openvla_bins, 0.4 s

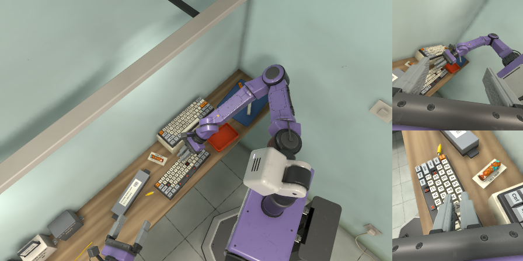R -66 120 1377, -58 67 47, -54 -74 39, 15. L -202 297 966, 34 -77 53, 87 4 -50, 94. Base. Camera 1376, -3 -45 -89

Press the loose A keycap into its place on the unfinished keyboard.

95 188 114 125 107 94 36 128 128 128 128 128 128 255 128 128 128
